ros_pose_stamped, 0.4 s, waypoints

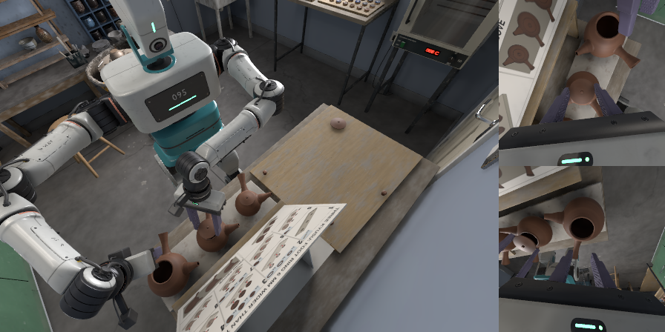R 451 -327 197, -41 13 -90, -30 -96 0, 45. L 470 -155 156, 16 -21 -96, -80 -60 0, 61. Base. Camera 758 -133 836, -48 27 -84, 60 80 -9
right_pose: {position: {x: 0.4505, y: -0.3273, z: 0.1969}, orientation: {x: -0.965, y: 0.145, z: 0.215, w: 0.035}}
right_gripper: {position: 0.0450}
left_pose: {position: {x: 0.4702, y: -0.1554, z: 0.1563}, orientation: {x: 0.887, y: -0.443, z: 0.118, w: 0.060}}
left_gripper: {position: 0.0611}
base: {forward: 0.0000, left: 0.0000, turn_left: 0.000}

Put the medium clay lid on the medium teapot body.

right_pose: {position: {x: 0.4504, y: -0.3269, z: 0.1971}, orientation: {x: -0.965, y: 0.145, z: 0.216, w: 0.035}}
left_pose: {position: {x: 0.4703, y: -0.1562, z: 0.1519}, orientation: {x: 0.884, y: -0.447, z: 0.120, w: 0.063}}
left_gripper: {position: 0.0512}
base: {forward: 0.0001, left: 0.0000, turn_left: 0.000}
